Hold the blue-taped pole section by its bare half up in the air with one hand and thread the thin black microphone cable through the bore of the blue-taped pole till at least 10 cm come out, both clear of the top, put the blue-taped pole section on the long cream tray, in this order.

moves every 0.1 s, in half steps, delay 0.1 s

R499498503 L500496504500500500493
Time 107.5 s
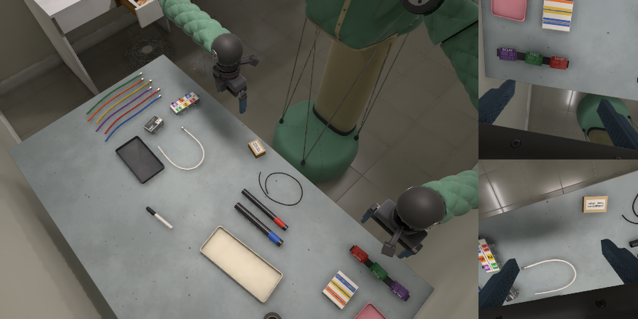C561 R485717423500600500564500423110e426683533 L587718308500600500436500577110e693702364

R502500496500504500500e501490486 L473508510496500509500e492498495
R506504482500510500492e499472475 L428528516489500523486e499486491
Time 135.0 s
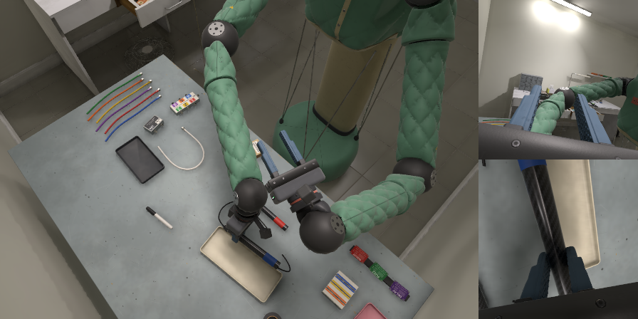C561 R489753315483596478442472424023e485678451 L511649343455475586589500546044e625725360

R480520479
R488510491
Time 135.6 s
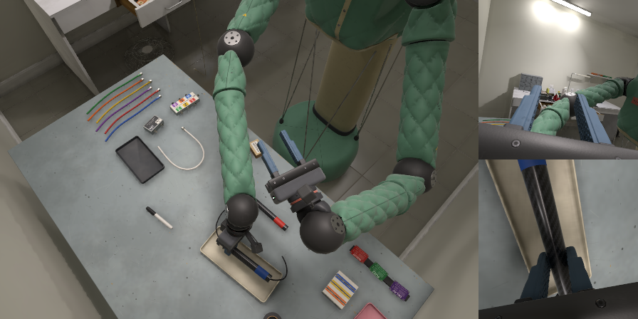C561 R485758310482596477441471424023e491679448 L511649343455475586589500546044e625725360

hold
hold
hold
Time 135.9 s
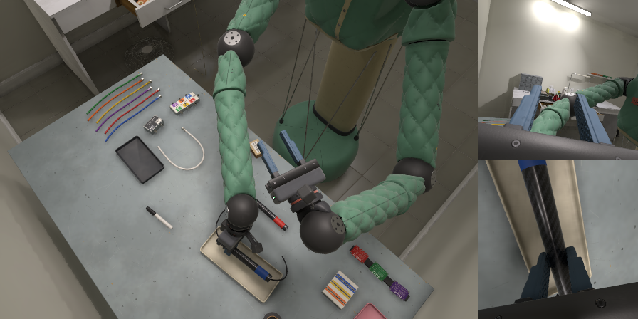C561 R485758309482596477441471424023e491679448 L511649343455475586589500546044e625725360

L499496503
hold
hold
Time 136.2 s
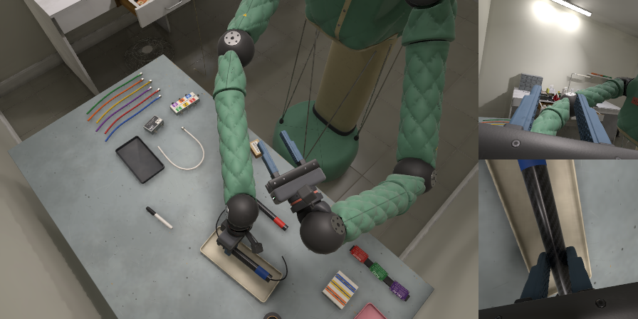C561 R485758310482596477441471424023e491679448 L511649343455475586589500546044e625724360

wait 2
R501498506
R501504506
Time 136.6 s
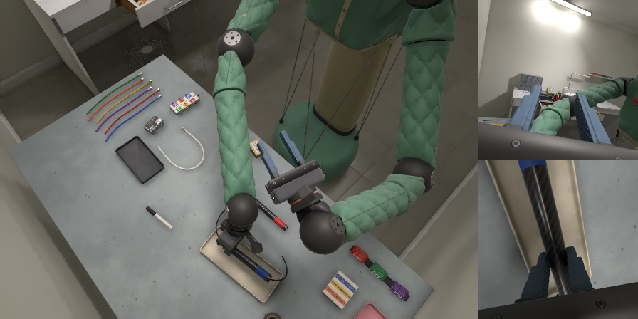C561 R485758310482596477441471424023e491680448 L511649343455475586589500546044e625724360

R501516506
R501524506
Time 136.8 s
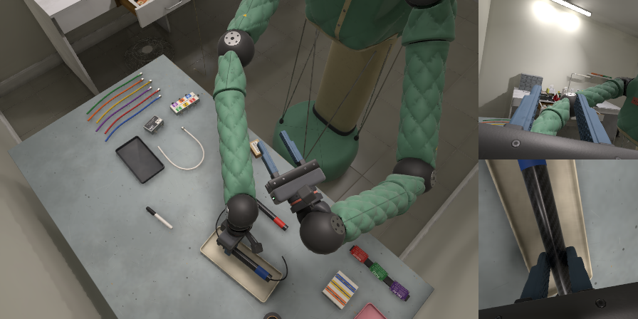C561 R485760310482596477441471424023e492681448 L511649343455475586589500546044e625724360

R501526506
R501526506
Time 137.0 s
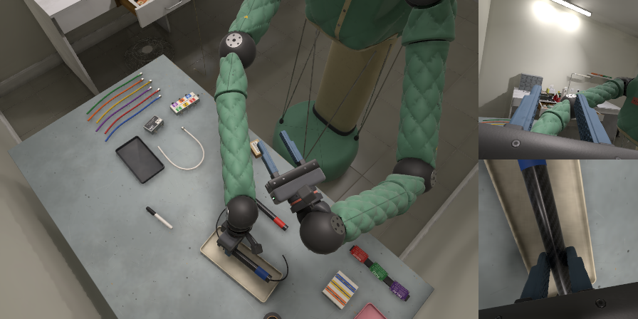C561 R485763310482596477441471424023e494682448 L511649343455475586589500546044e625724360

R501520506
R501508506500500500510
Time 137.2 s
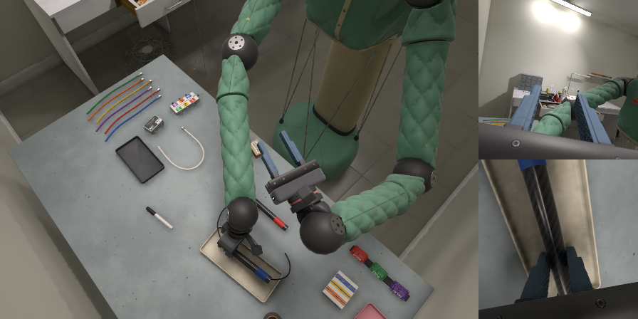C561 R485767310482596477441471424023e496684447 L511649342455475586589500546044e625724360

R500498507500500500509
hold
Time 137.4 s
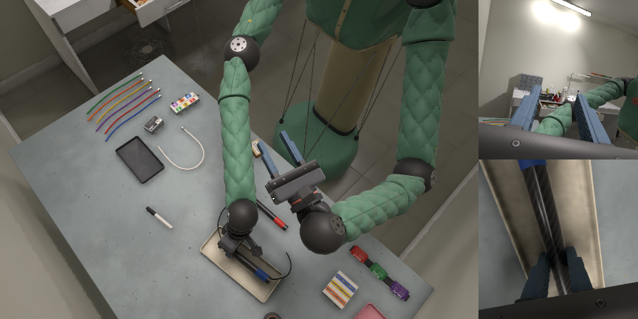C561 R485768310482596477441471424029e496684447 L511649342455475586589500546044e625724360

hold
R501496506
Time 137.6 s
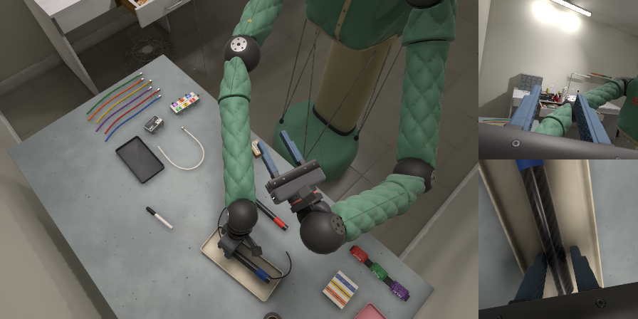C561 R485768310483596477441471424032e496684447 L511649343455475586589500546044e625724360

hold
hold
R501490506498500501503
